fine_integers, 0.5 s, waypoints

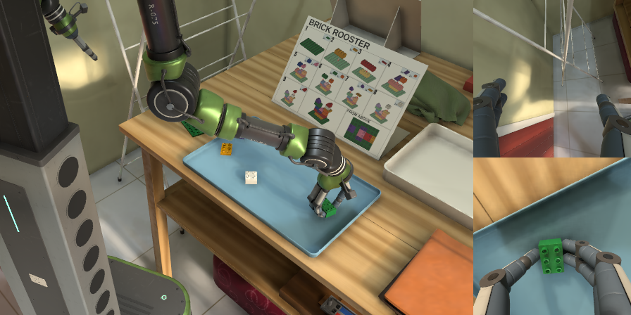R 246 -600 23, 0 0 -100, -75 67 0, 30, tips 0 -25 145, 12 22 147, -12 22 147. L 487 281 194, 66 10 -74, -42 -78 -47, 126, tips 0 75 145, 12 -74 147, -12 -74 147. Base. Camera -657 -661 951, 71 25 -66, 36 -93 4
24623,-60017,2343,12837,-28635,-43,2983,0,-2472,14533,1151,2225,14674,-1151,2218,14655,48743,28053,19351,-25322,8396,-9132,12610,0,7517,14543,1152,-7408,14653,-1151,-7408,14653,0,0,0

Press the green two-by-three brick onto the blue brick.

24612,-59992,2385,12838,-28636,-45,1024,0,407,13247,1151,-69,13764,-1151,97,13809,48732,28055,19355,-25317,8394,-9141,12610,0,7520,14542,1152,-7410,14652,-1152,-7410,14652,-16,-5,-3
